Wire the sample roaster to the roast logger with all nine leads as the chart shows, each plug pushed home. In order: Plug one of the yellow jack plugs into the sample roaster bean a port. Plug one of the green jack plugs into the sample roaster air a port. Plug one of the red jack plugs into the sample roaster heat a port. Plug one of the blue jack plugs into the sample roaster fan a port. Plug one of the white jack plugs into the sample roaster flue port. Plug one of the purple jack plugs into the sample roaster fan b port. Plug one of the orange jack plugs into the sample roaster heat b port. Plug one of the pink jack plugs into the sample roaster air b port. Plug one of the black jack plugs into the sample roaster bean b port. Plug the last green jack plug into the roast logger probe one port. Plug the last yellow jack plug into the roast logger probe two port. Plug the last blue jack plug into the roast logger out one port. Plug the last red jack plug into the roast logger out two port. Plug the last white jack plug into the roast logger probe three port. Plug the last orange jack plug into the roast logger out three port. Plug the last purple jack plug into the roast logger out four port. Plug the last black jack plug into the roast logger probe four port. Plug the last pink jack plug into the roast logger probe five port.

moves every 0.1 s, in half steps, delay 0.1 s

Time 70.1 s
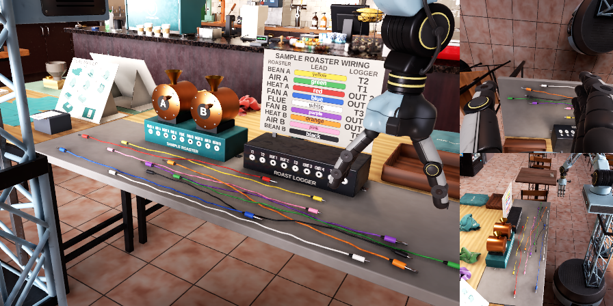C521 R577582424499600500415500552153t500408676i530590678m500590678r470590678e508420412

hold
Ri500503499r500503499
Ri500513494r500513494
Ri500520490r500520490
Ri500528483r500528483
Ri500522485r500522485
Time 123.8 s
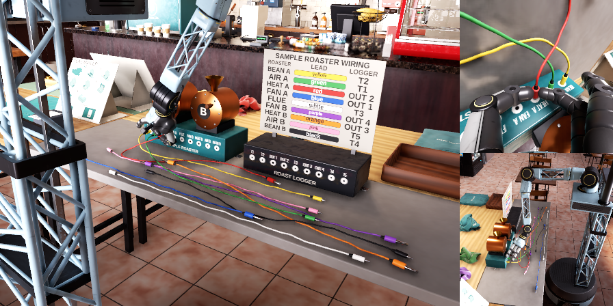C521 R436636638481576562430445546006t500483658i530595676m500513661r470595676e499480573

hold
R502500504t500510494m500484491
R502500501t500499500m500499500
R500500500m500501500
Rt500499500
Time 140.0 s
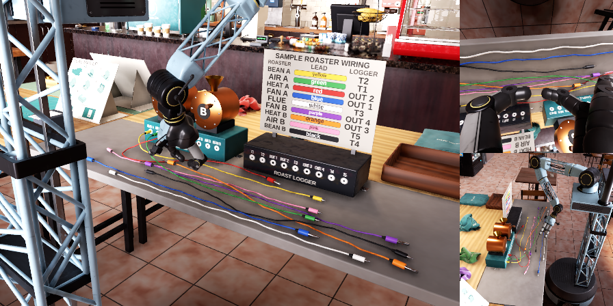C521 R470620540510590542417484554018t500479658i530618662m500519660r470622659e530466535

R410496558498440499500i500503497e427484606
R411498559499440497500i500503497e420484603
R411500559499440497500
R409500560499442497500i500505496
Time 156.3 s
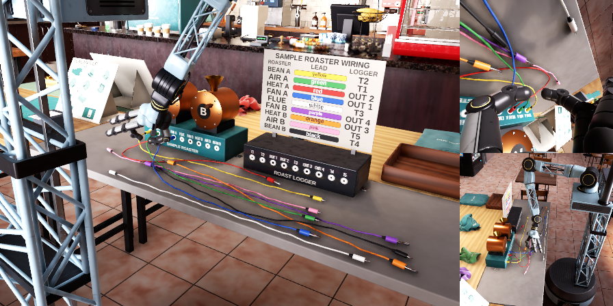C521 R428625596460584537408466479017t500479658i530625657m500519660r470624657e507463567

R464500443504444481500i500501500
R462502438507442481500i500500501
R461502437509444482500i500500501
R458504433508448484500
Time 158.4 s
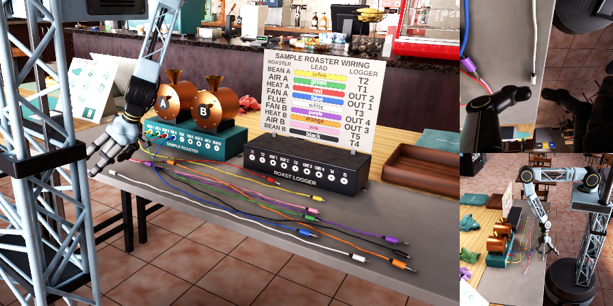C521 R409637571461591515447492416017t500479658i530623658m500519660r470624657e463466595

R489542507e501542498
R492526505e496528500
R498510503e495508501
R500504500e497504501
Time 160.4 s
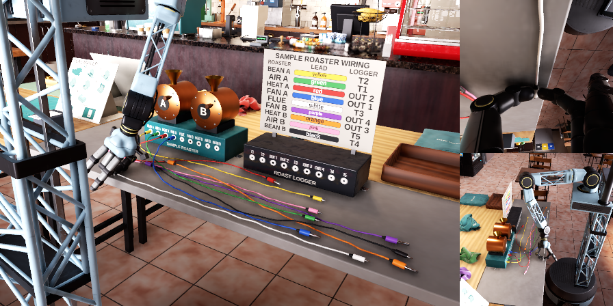C521 R406646573461591515447492415004t500484658i530608670m500512660r470612667e461476595

Ri500499501r500492505
Ri500495503r500492505
Rr500492505
R500492500t500514492i500498501m500478486r500493503
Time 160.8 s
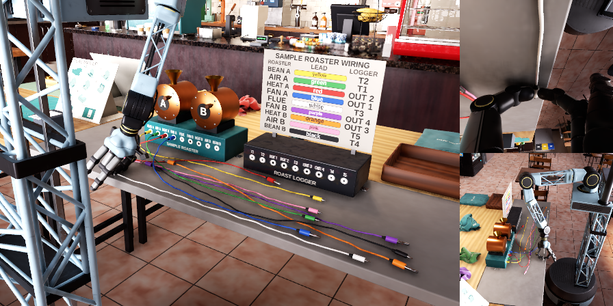C521 R406646573461591515447492415004t500484658i530608670m500512660r470604672e461476595

R500478500t500515491i500498501m500477485
R500458500i500497501m500476484r500497501
R500436500r500498501
R512432512496508502500i500497502
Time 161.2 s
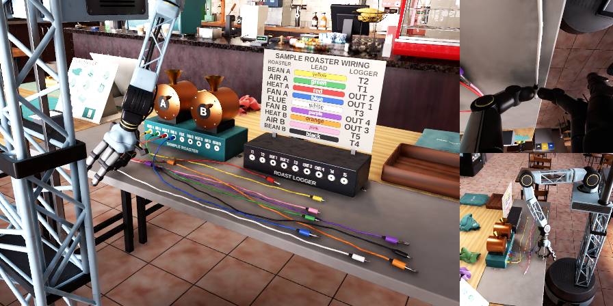C521 R406641573462591515447492415004t500485659i530602673m500512661r470596675e461472596

R532442536492526505500i500495502
R551456551490540508500e609456451
R557462557488550512500i500498501e619466441
R554468553489554514500t500515490i500498501e615482436
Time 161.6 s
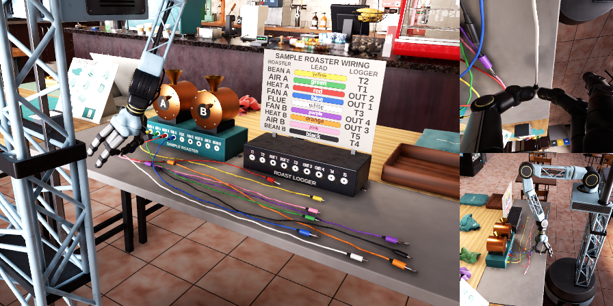C521 R413630580462591518432486428004t500484659i530596676m500512661r470595676e471459591

R548474552489554514500e603492436
R546480548491554515500
R547482547492554516500
R543486545495554516500
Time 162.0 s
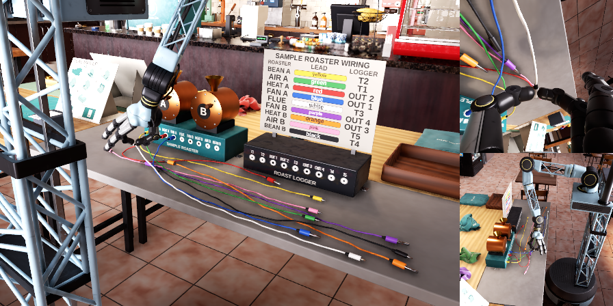C521 R422625590461588526412474460004t500484659i530595676m500512661r470595676e492456579

R543490545497554517500
R543496545497554517500
R547502547499554518500e575540428
R545508546501554517500e566552432
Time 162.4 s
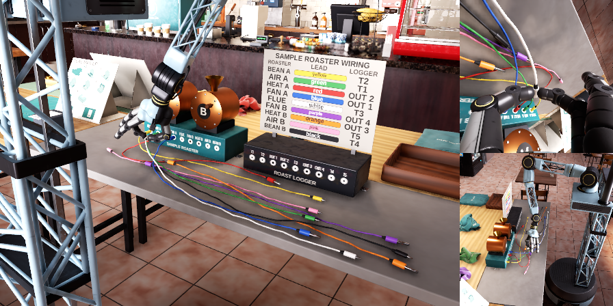C521 R431623600464585538407463495004t500484659i530595676m500512661r470595676e506459567

R545516546503554518500
R548522552506554517500
R551530556506556517500
R549538558508550514500
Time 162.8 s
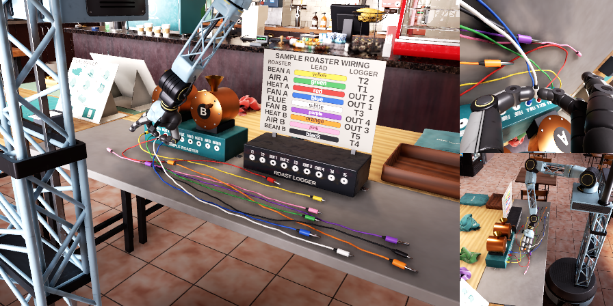C521 R441626610471581551417452529004t500484659i530595676m500512661r470595676e518470554

R543546556506538510500e520582458
R534542548506524506500e509566473
R526528534e503536488
R514512520e498514499
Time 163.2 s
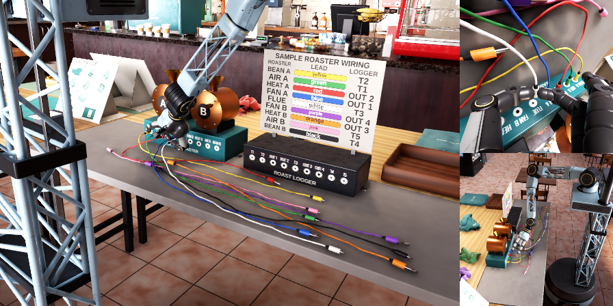C521 R449634621479577560430445546004t500484659i530595676m500512661r470595676e522485546

R504504509e500504500
hold
hold
hold
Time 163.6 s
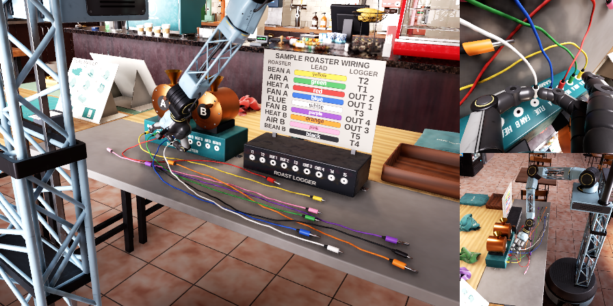C521 R450635623479577561430445545004t500484659i530595676m500512661r470595676e522487546

hold
R504502505501498498500
R508504510504496498500
R511504513
R509502512503498499500
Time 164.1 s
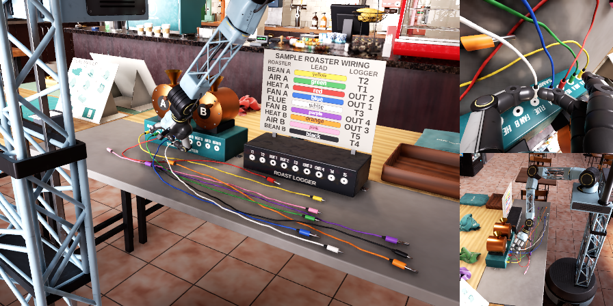C521 R451636624479576561428445543004t500484659i530595676m500512661r470595676e522488546

R509500512
R508500510
R508500510
R508498510
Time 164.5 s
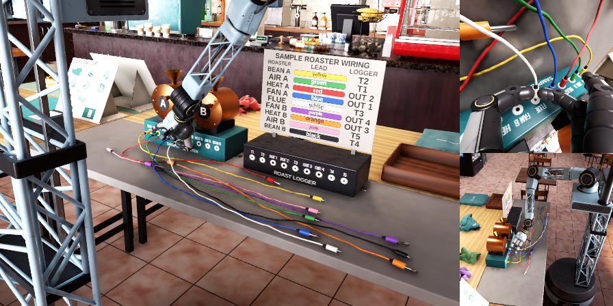C521 R453636626479576562428445543004t500484659i530595676m500512661r470595676e522488546

hold
R502500504
hold
hold
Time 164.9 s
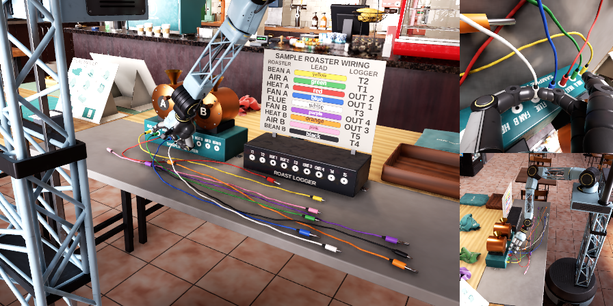C521 R454636627479576562428445542004t500484659i530595676m500512660r470595676e522488546

hold
hold
R502500501t500518488m500473481
R502500504m500472480
R506500506
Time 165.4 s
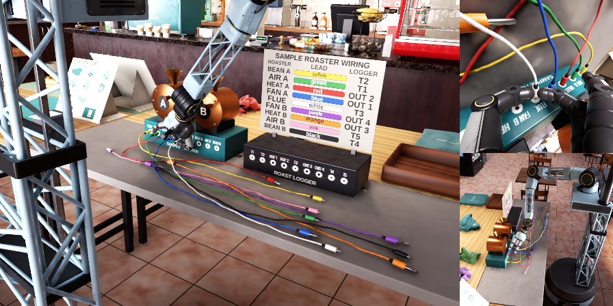C521 R454636627479576562428445542004t500485659i530595676m500512660r470595676e522488546

R507500509
R507500509t500518487
hold
hold
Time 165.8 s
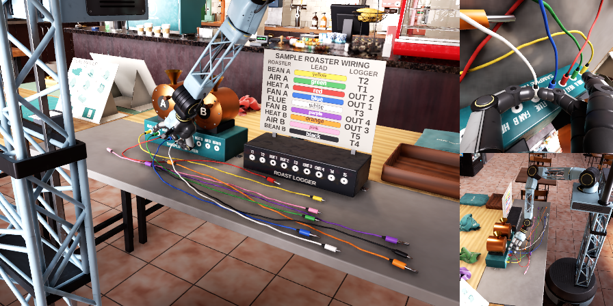C521 R454636628479576562428445542004t500485659i530595676m500512660r470595676e522488546

hold
Rt500510494m500484491
R502500501t500500499m500499500
R501500498t500499500m500501500
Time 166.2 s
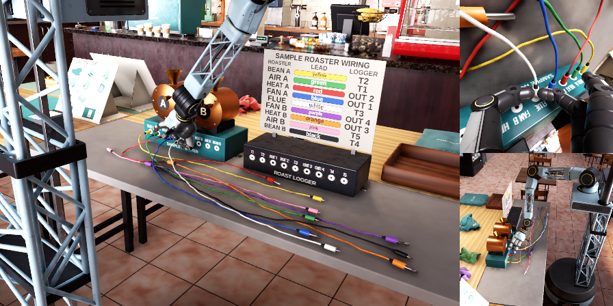C521 R454636628479576562428445542004t500485659i530595676m500512660r470595676e522488546

Rt500499500
Rt500498501m500501500
R498502499t500498500m500501500
R493504496503502499500t500495500i500502499m500505500r500502499
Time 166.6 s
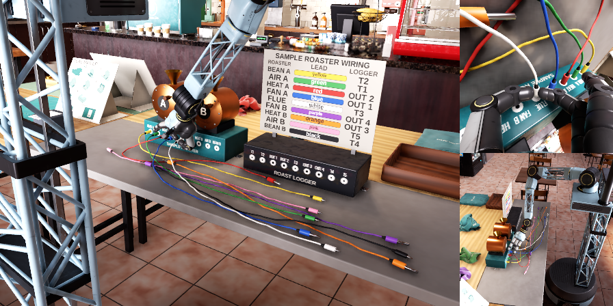C521 R455636628479576562428445543006t500483659i530595676m500513661r470595676e522488546

R490506494506506501500i500515492m500506499r500515492
R486508492508508502500t500497499i500520488r500520489
R486506492509508501500i500520487r500520488e507542472
Ri500515489r500515489e505528480
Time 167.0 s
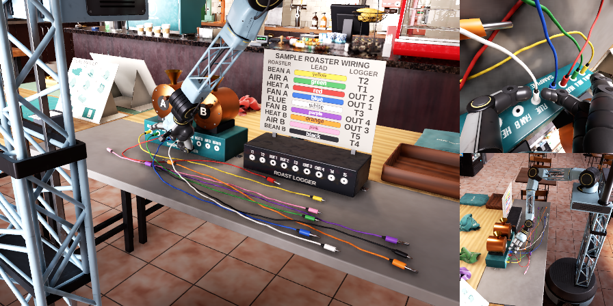C521 R453637627481573565430443543016t500479658i530610668m500518660r470611668e523492544

Ri500511492r500510492
R500500500r500507494
Rt500502500i500503497m500498500r500504496
Rt500505500m500495500
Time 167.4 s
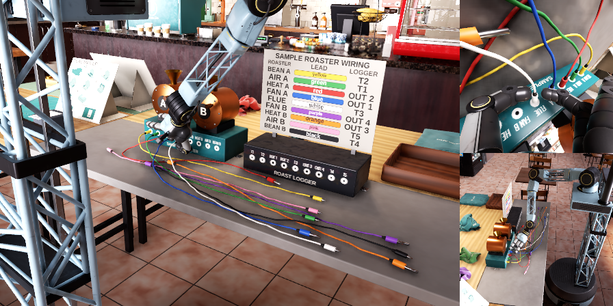C521 R451638627482572567430442543016t500479658i530623659m500519660r470624658e523496541

hold
Rt500504500m500495500
Rt500503500m500495500
Rt500503500m500495500
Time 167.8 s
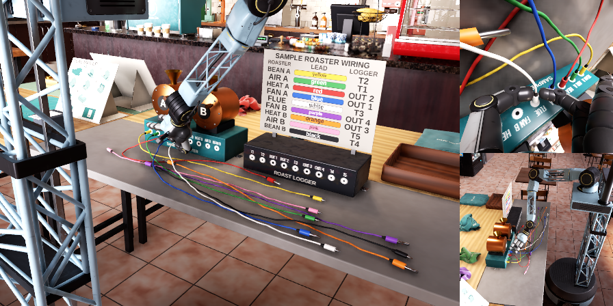C521 R451638627482572567430442543007t500484658i530620661m500513660r470620661e523496541

Rt500499500m500495500
Rt500502498m500495497r500504496
Rt500509494i500501499m500485490r500501499
Rt500517489i500497502m500476482r500498502
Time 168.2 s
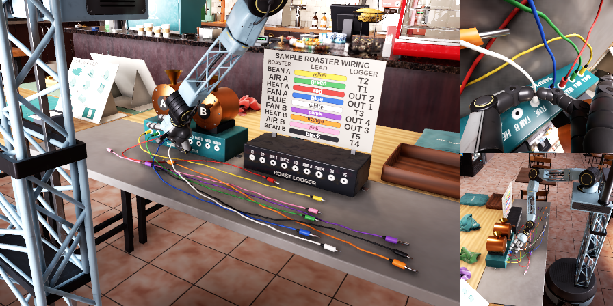C521 R451637627482572567430442543003t500484658i530620661m500510660r470619662e523496541

Rt500518489i500494505m500474481r500495504
R502500504t500517490i500494505r500494504
R507498509i500496503m500474482r500494505
R511498513i500496503r500494504
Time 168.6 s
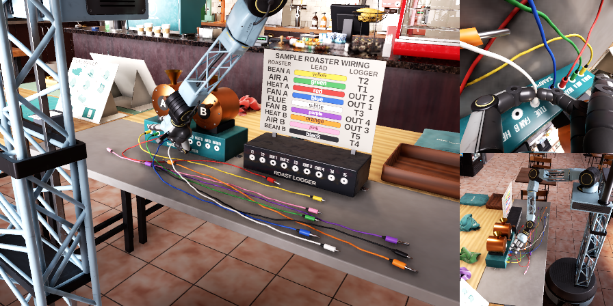C521 R451638627481572567430442543000t500486657i530612667m500510659r470612667e523496541

R513498517r500492505
R514498520
R515498521
R513498517i500499501r500496502
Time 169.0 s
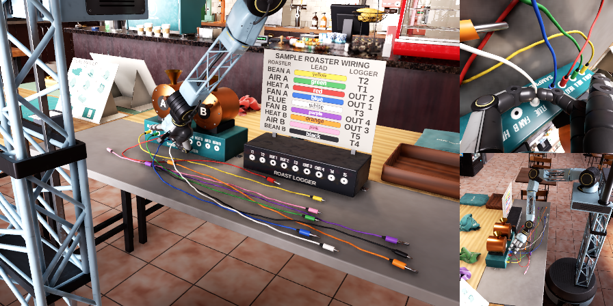C521 R452638628481572567431442543000t500486657i530609670m500510659r470605672e523495542

R511498516
Rr500496502
Rr500496502
hold
hold
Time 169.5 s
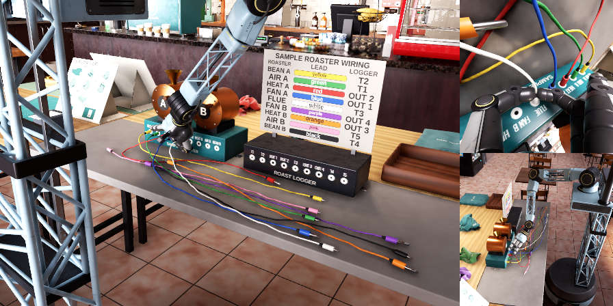C521 R452638628481572567431442543000t500486656i530606671m500510659r470599675e523495542

R507498509t500514492i500503498m500477485r500501499
R503498502t500506496i500510493m500489493r500512493
R503498499t500496500i500516487m500504499r500516490
Rt500493501i500514489m500509501r500516490
Rt500492501m500510501r500515488
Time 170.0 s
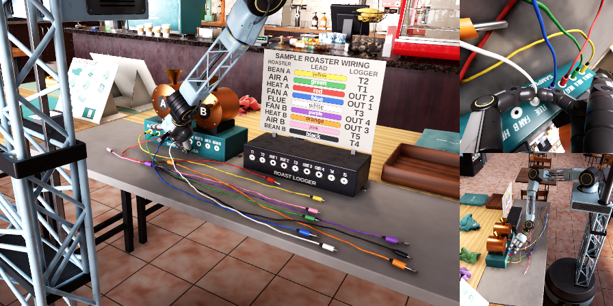C521 R452637628482572567431442543002t500485657i530614666m500511659r470608670e523495542

R501498498i500509492m500508502r500512490
R500492488t500497501i500505496m500503501r500508493
R502484478i500504496
R500470461t500501501m500499500
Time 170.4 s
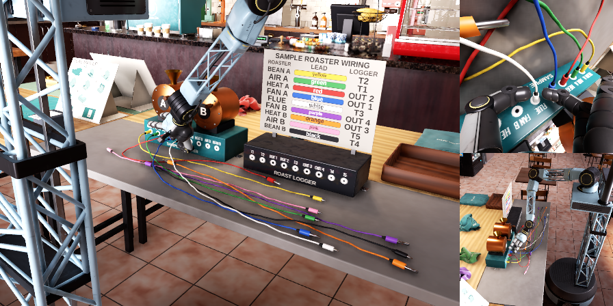C521 R453637628482572567431442543019t500478658i530622659m500520660r470623658e523494542

R497462447500498500500t500501500
R490470447498482496500i500501499
R486486457495466492500e507452504
R485494467493454489500e497446521
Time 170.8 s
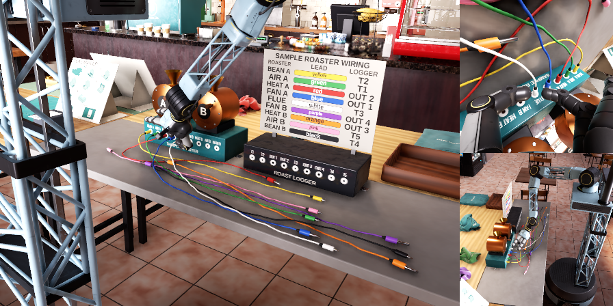C521 R452631618480572566428443540017t500479658i530625657m500519660r470624657e527488538

R485498470492448486500e488446532
R485498470491446483500e482448538
R486498473494444483500e479452539
R487498476494444483500e477458538
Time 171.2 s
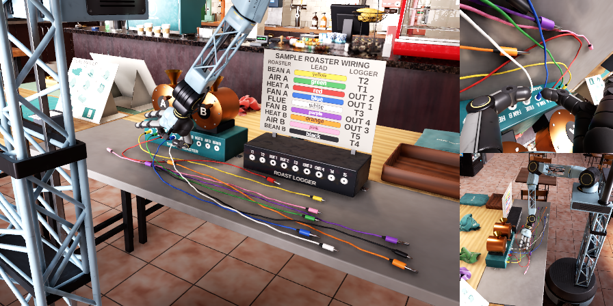C521 R449630611467578554414452516017t500479658i530625657m500519660r470624657e525478544

R488498477496444484500e474462540
R487498478499446483500e474462540
R487500476499446483500e473470537
R486500477501446482500
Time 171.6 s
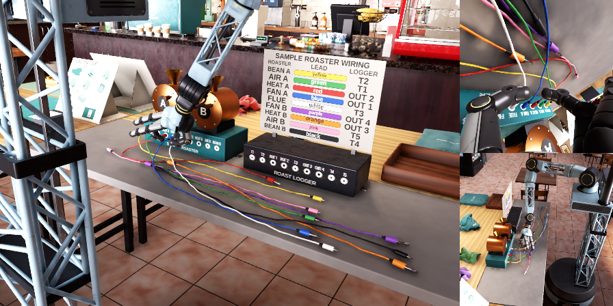C521 R446630606459583538409463482017t500479658i530625657m500519660r470624657e520470551

R487502476503446483500
R487502476505446484500
R487500476506446482500
R486500473508446484500
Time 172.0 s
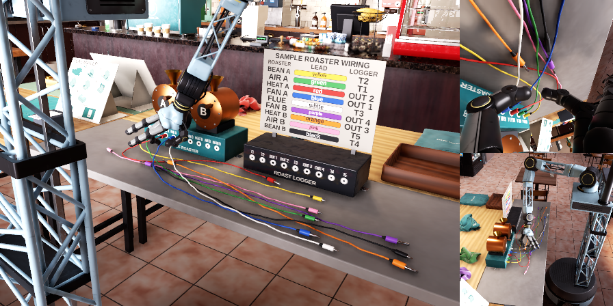C521 R443630601457587524418474448017t500479658i530625657m500519660r470624657e515465557

R482502471508446486500
R483504469509450489500
R485504470511456490500
R485502475507466492500
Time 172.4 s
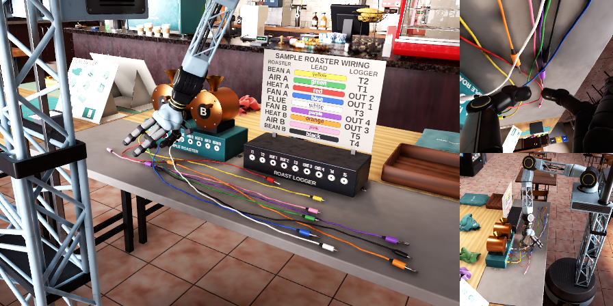C521 R441630596459590515438485423017t500479658i530625657m500519660r470624657e509461565

R488502481505478496500
R496502488502490497500
R500500493501496498500
hold
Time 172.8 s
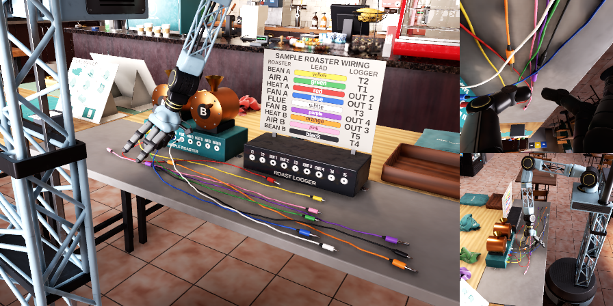C521 R438631591460591511455491411017t500479658i530625657m500519660r470624657e503459570

hold
hold
hold
hold
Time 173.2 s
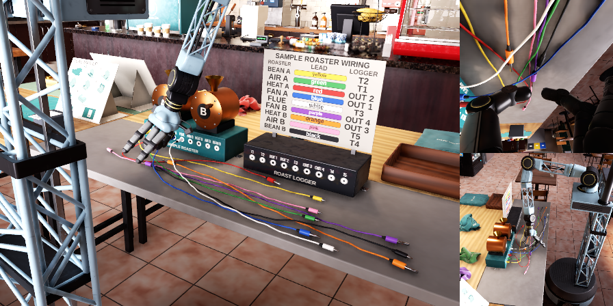C521 R438631590460591511456492411017t500479658i530625657m500519660r470624657e502458571

R493522503500504500500
R487546506500508500500
R480566507500512500500
R480566509500510500500
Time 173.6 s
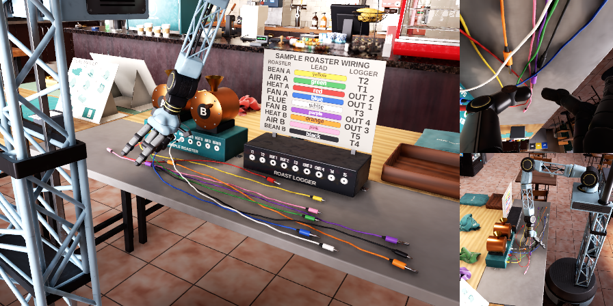C521 R437633591460591512455492411017t500479658i530625657m500519660r470624657e500462573

R484552507500506500500e478550517
R492534505
R496516502
hold
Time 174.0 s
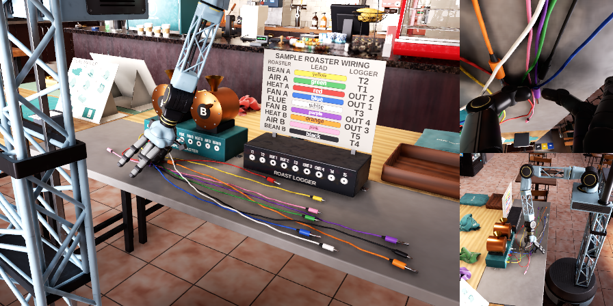C521 R434646593461591514450491414017t500479658i530625657m500519660r470624657e495472577

hold
R499502497
hold
Rt500500501m500498500
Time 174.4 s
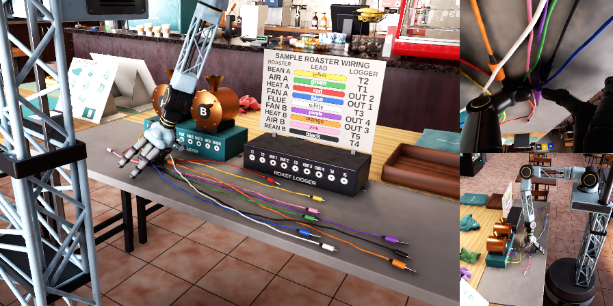C521 R434646593461591514450491414017t500479657i530625657m500519660r470624657e494472578

Rt500504501m500495500
Rm500495500
Rm500500499
Rt500501499i500499501m500497498r500500501
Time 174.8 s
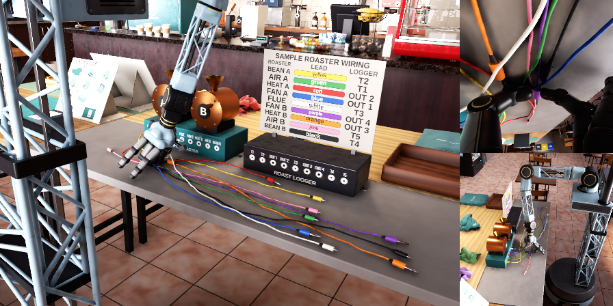C521 R434646593461591514450492414012t500481658i530625657m500516660r470624657e494472578

Rt500502498i500496504m500494497r500497503
Rt500502499i500494505r500495505
Ri500493506m500494498r500493506
Rt500503499m500494498r500494505
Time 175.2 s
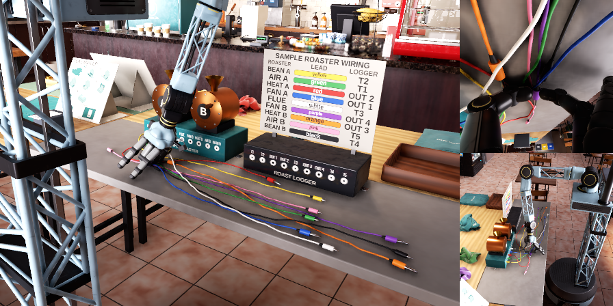C521 R434646593461591514450492414011t500481657i530623658m500515659r470623658e494472578

Rt500504498i500494504m500493497r500497503
Rt500505498i500495504m500493496r500496503
Ri500494504m500492496r500497502
Rt500506498i500493505m500492496r500498501
